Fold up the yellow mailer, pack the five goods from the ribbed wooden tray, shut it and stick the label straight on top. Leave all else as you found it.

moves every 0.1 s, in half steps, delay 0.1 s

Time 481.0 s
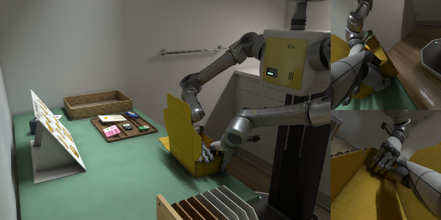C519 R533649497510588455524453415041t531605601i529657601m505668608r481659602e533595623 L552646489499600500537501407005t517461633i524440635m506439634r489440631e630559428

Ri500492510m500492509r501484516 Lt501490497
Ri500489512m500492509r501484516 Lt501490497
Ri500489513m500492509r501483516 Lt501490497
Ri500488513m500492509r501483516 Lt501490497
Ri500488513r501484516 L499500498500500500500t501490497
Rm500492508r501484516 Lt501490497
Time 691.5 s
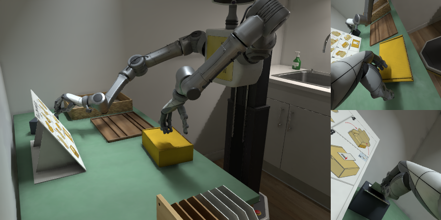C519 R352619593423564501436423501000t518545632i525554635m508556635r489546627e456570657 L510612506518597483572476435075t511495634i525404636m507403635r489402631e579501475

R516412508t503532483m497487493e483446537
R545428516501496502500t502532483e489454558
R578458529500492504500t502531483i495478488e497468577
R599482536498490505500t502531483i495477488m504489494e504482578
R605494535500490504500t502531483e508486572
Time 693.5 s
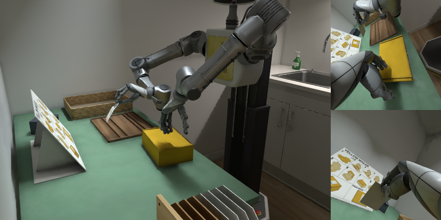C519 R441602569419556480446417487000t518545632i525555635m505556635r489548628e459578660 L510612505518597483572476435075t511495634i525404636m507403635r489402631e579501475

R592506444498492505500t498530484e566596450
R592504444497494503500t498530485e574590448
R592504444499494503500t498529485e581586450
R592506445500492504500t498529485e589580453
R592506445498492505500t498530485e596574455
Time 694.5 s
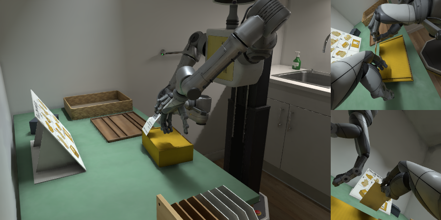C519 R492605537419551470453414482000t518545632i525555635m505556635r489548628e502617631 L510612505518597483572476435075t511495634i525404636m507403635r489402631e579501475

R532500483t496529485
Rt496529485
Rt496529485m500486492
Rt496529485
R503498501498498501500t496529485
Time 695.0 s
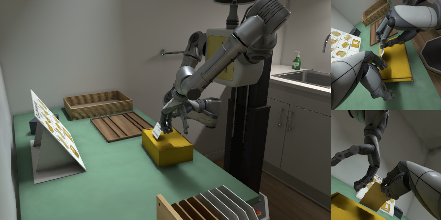C519 R501605531419550469454413481000t518545632i525555635m505556635r489548628e509618626 L509612505518597483572476435075t511495634i525404636m507403635r489402631e578501475

R503500501t496529485
R498510501500498500500t495529485 L498498505
R494522502500496500500t495529485m500486491 L493500509
R502530506500496500500t495529485 L491500510e492514497
R514534507t495529485m499487492 L491500510e494518496
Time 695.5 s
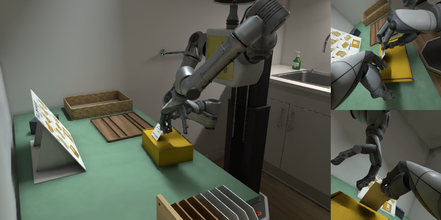C519 R501608531420550467454413481000t518545632i525555635m506555635r489548628e509618627 L509613506518597484572476435075t511495634i525404636m507403635r489402631e577501475

R522534511t495529485m497489494 L493500509e494516496
R524534512t495529485 L494500511502500499500e494516496
R525536514t495529485m497489493 L492498512e492516497
R524536512t494529485m497488493e529518512 L491500510e491512499
R522534511t494529485e529518512 L491500510e487508501
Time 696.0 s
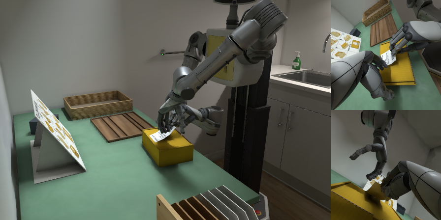C519 R506618533420549466455413480000t518545632i525554635m508556635r489548628e513622630 L506613508518597484572476435075t511495634i525404636m507403635r489402631e576505475

R519528510t494528485m498487492 L493500509e488506503
R512516508t494528485m500485490 L496498506e492506501
Rt494529486m502484490r500499499 Le497506499
Rt494529485m501486491r500498499
Rt494529485m499488493
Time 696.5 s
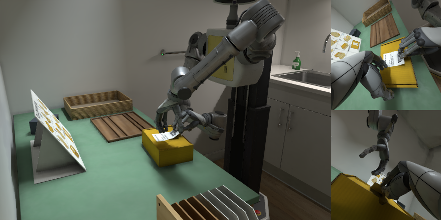C519 R510624535420549466455413480000t518544632i525554635m507555634r489550629e517624632 L505613509518597484572476435075t511495634i525404636m507403635r489402631e574505475

Rt494530485m498489494 L499500507
Rt494530485m497491495 L488506529
Rt494530484m498490494r500497498 L475516551
Rt494530485m500487493 L471522557
Rt494530485m498489494 L476526548
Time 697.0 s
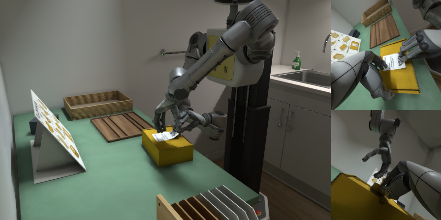C519 R510624535420549466455413480000t518544632i525554635m507555634r489550629e517624632 L502615515518597484572476435075t511495634i525404636m507403635r489402631e568505477

Rt494530485m499488493 L488530529
Rt494530485m502486492 L498534512
Rt494530485 L503534503
Rt494530484m502486491 L503528501
Rt494530484m502487492 L501514502
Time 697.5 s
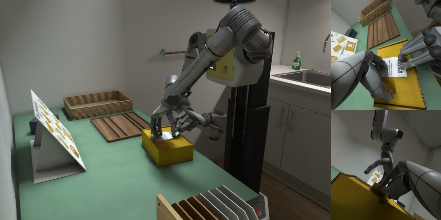C519 R510624535420550466455413480000t518544632i525554635m504554634r489549628e517624632 L498624521518597484572476435075t511495634i525404636m507403635r489402631e559510480

Rt494530485m500489494 L503510501i500498500
Rt494530485m500490495 Li500497500
Rt494530484m502488492 L504510500
Rt494530485m501488493r500497498 L510510503i500496500m500497501
Rt494530484m499491495 L517510506
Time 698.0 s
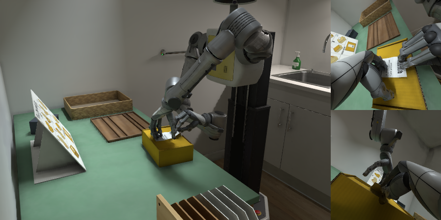C519 R510624535420550466455413480000t518544632i525554635m506554634r489549628e517624632 L498625521517598485572478435073t511495634i525406635m507405635r489402631e559511479

Rt494531484m498493496 L525510509i501495500m500497501
Rt494531484m498494497 L529510512
Rt494531484m499491495 L530512511i503497500m501498501
Rt494531484 L528512510i503499500
Rt494531484m499492495 L521512509
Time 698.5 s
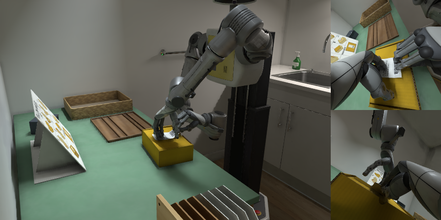C519 R510624535420550466454413480000t518544632i525554635m507554634r489550629e517624632 L502625523515598486573479435077t511495634i521400635m506402635r489402631e560509480

Rt494531484m500491495r500495497 Li504503501
Rt494531484 L510512503i504503501
Rt494531484m500492495 Li505504501
Rt494531484r501494496 Li505505501
Rt494531484m499493496 Li505505501m501500500
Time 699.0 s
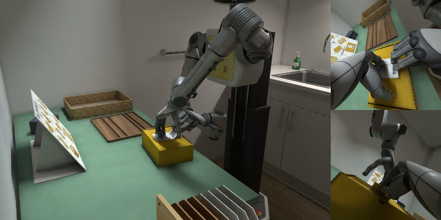C519 R509624535420550466454413480000t518544632i525554635m507554634r488551629e517624632 L503625523515598486573479435077t511495634i523400635m506403635r489402631e561508480

Rt494531484 L512508502i504505501
Rt494530484 L510490498i503505501
Rt494530484 L511472489
Rt494530485r499495497 L517470463i499501500
Rt494530485 L527484439i497498500m499501500
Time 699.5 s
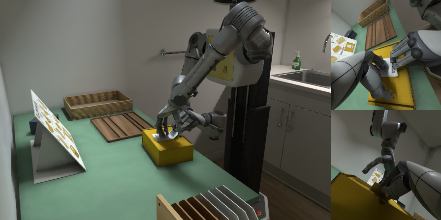C519 R510624535420550466454413480000t518544632i525554635m506554634r490551628e517624632 L505623522517597485572477435074t511495634i528406636m507403635r489402631e563506480

Rt494530485m500492496 L531502433e570536461
Rt494530485 L527514444e556542469
Rt494530485 L514524466e524534484
Rt494530485m498493497 L504526490e501528493
Rt494530485 L501516502
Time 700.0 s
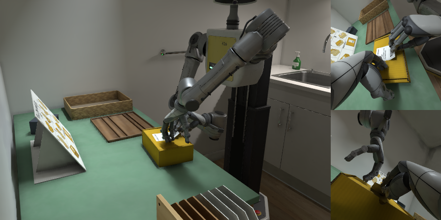C519 R510624535420550466455413480000t518544632i525554635m508554634r489550628e517625632 L512624507518597485572476435075t511495634i525404636m506403635r489402631e577513472

Rt494530485m499492496 Li500498499
Rt494530485m500490495 Lm500498500
Rt494530485m499491495
Rt494530485m498492496 Li500497500m500497501
R496496501t494530485
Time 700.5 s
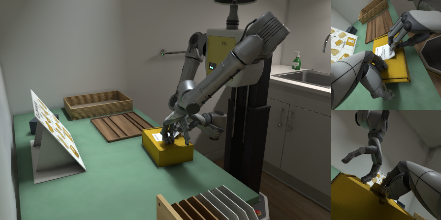C519 R510624535420550466455413480000t518544632i525554635m507555634r489550628e517624632 L511625507517597485572477434074t511495634i525405635m506405634r489402631e578514471

R493492499t494530485m500491495
R493492499t494530485 Li500497500m501497501
R493490499t494530484 Li500496500m501496501
R493490499t494530485m498492496
R493490499t494530485
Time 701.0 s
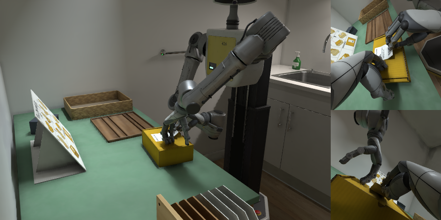C519 R508623534420550466454413480000t518544632i525554635m508555634r489548626e516624632 L511625507517597485572477434074t511495634i525405635m506405635r489402631e578514471

R494490500t494530485m498491495r500504503
R494490500t494531484i494477488m499488493 Li499496500m500496502
R493490499t494531484m500487493 Lm500495502
R493490499t494532484m500486492r500500501 Li499496500
R493490499t494532484i494478488m499488494
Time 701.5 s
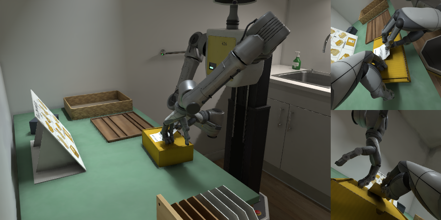C519 R506620533420550466454413480000t518544632i525553635m506555635r489551629e515623631 L511625507517597485572477434075t511495634i524403636m506405635r489402631e578514471

R493490499t494532484m497492496r500499500 Li500497500
R494492500t494532484m497491496r500498499 Lm501494501
R494492500t494532484m498489494 Li501497500
R493490499t494532484m498488493r500499500 Lm501493501
R493490499t494532484m499487493 Lm500493501
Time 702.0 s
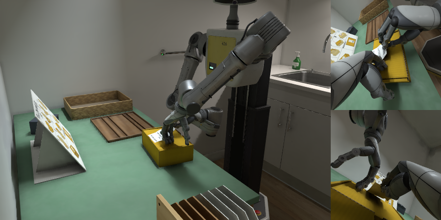C519 R504618533420550466454413480000t518544632i525553635m507556636r489549629e514623631 L511625507517597485572478434075t511495634i524403636m507405636r489402631e578514471

R493490499t494532484m499487492 Li500498500
R494490500t494532484m499487493r500499500 Li500498499
R494490500t494532484m500486492 Li501498499m500492500
R494492500t494532484
Rt494532484m499487493r500499500 Li501500500
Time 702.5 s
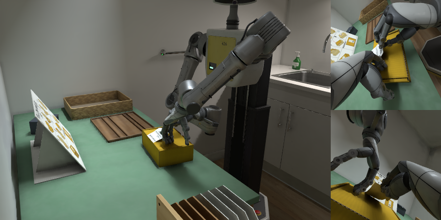C519 R502616532420550466454413480000t518544632i525553635m507555635r489548629e512622630 L511625507517597485572478435076t511495634i525402635m507405635r489402631e578514471

Rt494533483m503484489
Rt494533483m501485490r500499500
Rt494532483m499489493 Li500501500m500491501
Rt494532483m499489494
Rt494532483m498491495r500499500 Li500502501
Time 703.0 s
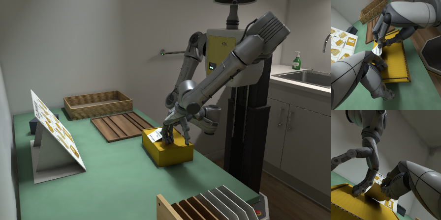C519 R502615532420550466454413480000t518544633i525553635m508555635r489547629e512622630 L511625507517597485572477435076t511495634i525401635m507404635r489402631e578514471

R499500503t494532484m497492496
Rt494532483m497491495
R499500503t494532484i494479489m497489494 Li500502500m500491501
Rt494532484
Rt494532484m498488493 Li500503500
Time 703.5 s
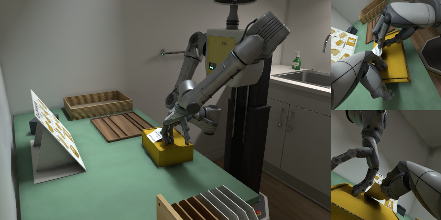C519 R502615532420550466454413480000t518544632i525553635m508556635r489546629e512622630 L511625507517597485572478435076t511495634i525402636m507404635r489402631e578514471

R498496501t494532484m498487493 Li500501500
R496480500t494532484 Lm500491501
R491462499t494532483m499486491 Li500499500
R491454499t494532483i494478488m503483488e484484487
R493456499t494532483m501485490e485484484
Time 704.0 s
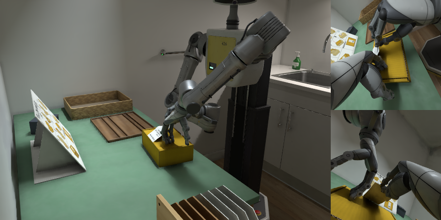C519 R501611531420550466454413480000t518544633i525553635m504555635r489546629e511621629 L511625507517597485572477435075t511495634i525404635m507403635r489402631e578514471

R498472501t494532483i494478488m498490494 Lm500490501
Rt494532483i494477488m499489494
Rt494532484
Rt494532483i494478488m498489494
R501502502t494532483m497490494 L501504502
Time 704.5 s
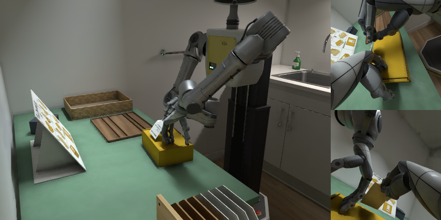C519 R500605531420550466454413480000t518544632i525553635m508555635r489546629e509619628 L511625507517597485572477435075t511495634i525404635m506403635r489402631e578514471

R503522503t494532483m497489494 L500492500
R509542505t494532484m498488493 L498480501
R517546510t494532483m499486491 L490468502
R526542516t494532483m500485491 L484460504m500506500
R530540516t494532483m499487492e518510508 L481460507m500509499
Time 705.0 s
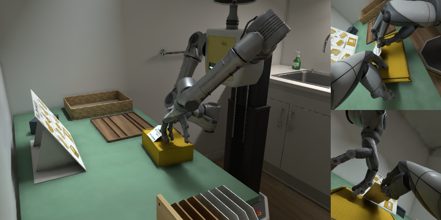C519 R502613532420550466455413480000t518544632i525553635m506555635r489546629e512621630 L510622506518597484572476435080t511495634i525404635m507394636r489402631e578512472

R529538514t494532483m498489493 L478464509
R524536512t494532483m499486492 L477474513
R519534510t494532483 L480482519m500501500
R511520506t494532483m497489494 L488490518
R502508506t494531484i494479489r500498499
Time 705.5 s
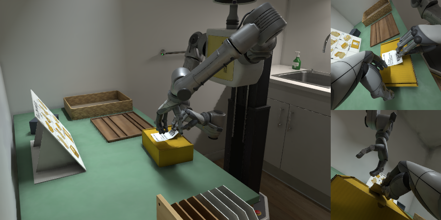C519 R509623534420549466455413480000t518544632i525553635m509556635r489547630e517624632 L504614509518597484572476435076t511495634i525404635m506403635r489402631e575507474

Rt494532484m497487493
Rt494532484m499484491r501497498
Rt494532484m501482490 L501498502
Rt494532484m500484491
Rt495532483m498487493
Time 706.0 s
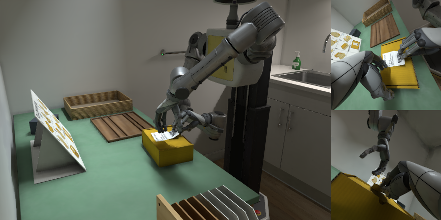C519 R509624535420549466455413480000t518544633i525553635m508556635r489548629e517624633 L504613510518597484572476435075t511495634i525404635m506403635r489402631e574507474

Rt495532483
Rt495532483m498488493r500496498 L492508512
Rt495532483m497489494 L475526529
Rt495532483i494480489m496490495 L472538533
Rt495532483 L484540519
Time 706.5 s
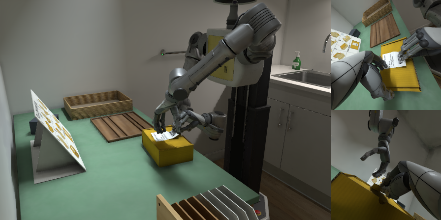C519 R509624535420549466455413480000t518544633i525553635m509556635r489548629e517625633 L501616512518597484572476435075t511495634i525404635m506403635r489402631e570508475

Rt495532484m497487493 L497532508
Rt495531484m499485492 L501524502
Rt495531483m500483490 L503518503
Rt495532483i494479489m503481488 L501514504
Rt495532483m502483489 L500508504
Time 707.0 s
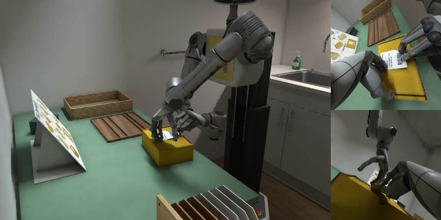C519 R509624535420549466455413480000t518544632i525553635m503555635r489547629e517624633 L499625514518597484572476435075t511495634i525404635m506403635r489402631e565514476

Rt495532484m500486492r500496498 L501508502
Rt495532483
Rt495532484 Li500497500m500497501
Rt495532483i494478488m502483490 Li500496500
Rt495532483 Lm500496501
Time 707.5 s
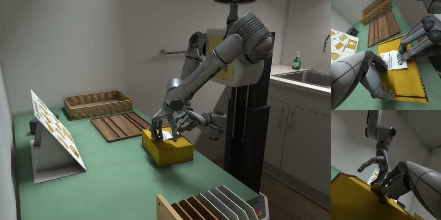C519 R509624535420549466455413480000t518544633i525554635m503555635r489547629e517624633 L499625515517597485572477435073t511495634i525406635m507405635r489402631e565515476

Rt495532483m501484490 Li500495500
R499500503499500498500t495532484i494479489m500485492 L504506500497498497500m500495501
R499500503499498498500t495532484m499487493r500496497 L504504500497496497500
R499500503499496498500t495532483m498490494 L506506500497496497500i500495500m500495501
R499500503499496498500t495532483m497491495 L506506498499494496500
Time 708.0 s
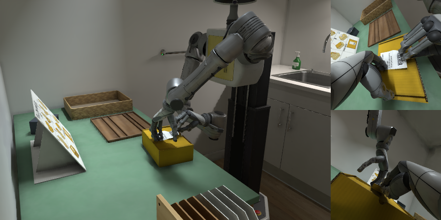C519 R509624535420550465455413480000t518544633i525553635m509555635r489547629e517624633 L499625515517597485573477436075t511495634i525404636m507404635r489402631e565514476

R499500503500494500500t495532483 L506506498499494496500
R499500503500494500500t495532483m498489494 L506506498497494499500i500496499m499497501
Rt495532484r500497498
R499500503t495532484 L504506499499498496500
Rt495532484 Li500499500m499499501
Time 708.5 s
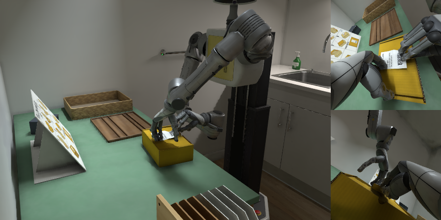C519 R509624535422549462456413478000t518544633i525554635m508555635r489547628e515624634 L500625514517597486576478439078t511495634i525401635m507402635r489402631e565513476

Rt495532484 Li500501500
Rt495532484 Lm499500501
Rt495532484 Li500502500
R499500503t495532484 Li500502500
Rt495532484 Li500502501
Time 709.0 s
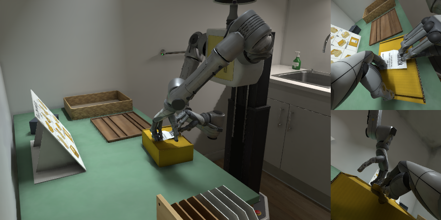C519 R509624535422550462456413478000t518544633i525554635m508555635r489547628e515624634 L500625514518597486576478439078t511495634i525401635m507402635r489402631e566513476

R498500505499502498500t495532484 Lm498501502
R498500505499504498500t495532484 Li500501500m498501501
R499500507500504500500t495532484 Li500501500
R499500507500504500500t495532483 L507506501497500497500i500501500m499500501
R498500505t495532483 L513506506497504497500m499500501
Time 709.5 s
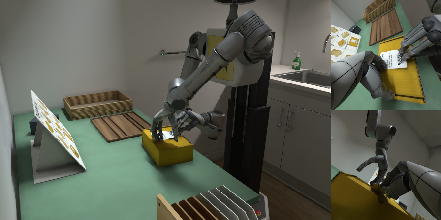C519 R509624535421550464455413479000t518544633i525554635m508556635r489547629e516625634 L500625514518597486576478439076t511495634i525403635m506403635r489402631e566513476

Rt495532483 L519508510497508497500i500502500
Rt495532483 L520508513499508496500m501500501
Rt495532483 L520508511499506496500
Rt495532483 Lm502498500
Rt495532483r500495497 L510508504498504494500
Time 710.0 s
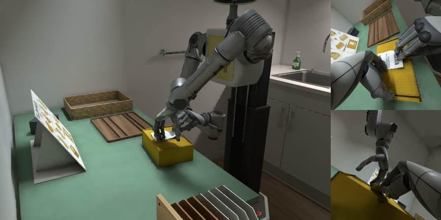C519 R509624536421550465455413479000t518544633i525553635m508556635r489548629e517625634 L503625516516598485574478436075t511495634i522403635m505404636r489402631e566512476

Rt495532484i494480490 Li503501501
Rt495532484 Li504502501
Rt495532483i494481490
Rt495532483 Li505502500m500499499
R499498503499502498500t496517493i497491496m498494497r500497498 L505510502m500500499
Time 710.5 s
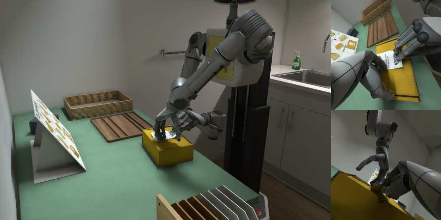C519 R509624536421550465455413479000t518543633i526553635m508556635r489548629e517625634 L503625516516598485573478435075t511495634i523403635m507403636r489402631e567512476

R501496502499506498500t500501500i500501500m500499500r500499500
R501494502498508501500t500499500m501500500r500501500 L505508502
R503490501i500501500m501501500 Li503500501
R503490503t500500499i500502500m500501499r500501499 Li502500501
R506490504m500502499 Lm500499501
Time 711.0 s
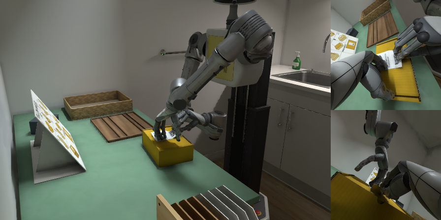C519 R509624536419550468454413481000t517540634i526553635m509557635r489550629e518625633 L503625516517597485573478435074t511495634i527405635m507404635r489402631e566513476

R506492504t500498499i500505500m500505500r500505500 Li500498500
R506494504t499494500i500512501m499509501r500510501 Li499497500
R506496504t498489500i500515501m499511501r500515502 Lm499499501
R509498505t498490500m498508500 Li498496500
R510498504i499505500r500510501 Li498496500
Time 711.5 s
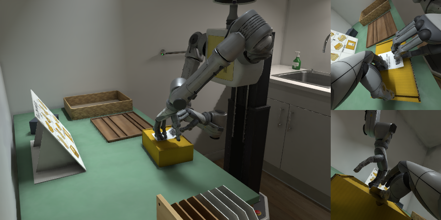C519 R510623536419550468454413481020t515530634i526566636m508567635r489561630e519625633 L503625516517597485572478435074t511495634i527406636m506404635r489402631e566513476

R511498506r500506501 Li498495500
R511498506e499498496 Li498495500m500498501
R511496506 Li498495499m500498500
R511496506t500501500
R513496506 Lm500497500
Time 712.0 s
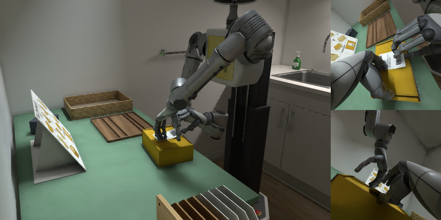C519 R511623537419549468454413482030t514525634i525571636m507571635r489571631e519625632 L503625516517597485572478434075t511495634i525404636m507404636r489402631e567513476

R511498506t500503500 Li499497500
R507500506t501504500
R507500506t501504500
R509500505
R508498503t500502500
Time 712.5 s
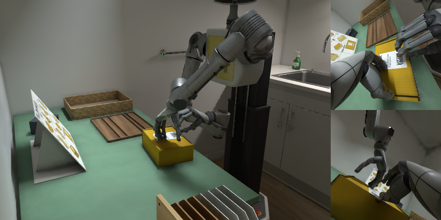C519 R514623538419550468454413481026t515529634i525571636m507571635r489571631e520625633 L503625516517597485572477434076t511495634i524403635m506404635r489402631e566513476

R506498504 Li500498500m500497501
R507500506
R507500506
hold
R503498501 Li500499500
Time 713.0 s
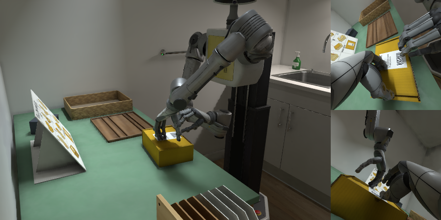C519 R516623539419550468454413481024t515531634i525571636m507571635r489571631e521626633 L503625516517597485572477434075t511495634i525403635m506404635r489402631e566513476

hold
hold
Lm500496501
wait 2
R506494519501500497500 L497508499
R507488538e506514532 L495508498
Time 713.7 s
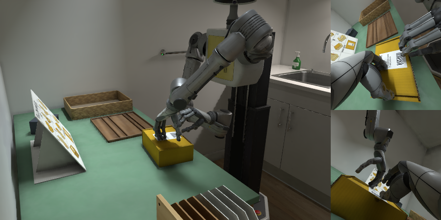C519 R516623539420550468454413481024t515531634i525571636m507571635r489571631e521626633 L503625516517597485572477434075t511495634i525403635m507404635r489402631e566513476

R498482553503500492500e518524555 L493508499
R484476562506500487500e526528569 L490508497
R476474568505500485500 L490508497m499494501
R474472569505502485500 L493508499m498493501
R467470574507502484500 L506510504
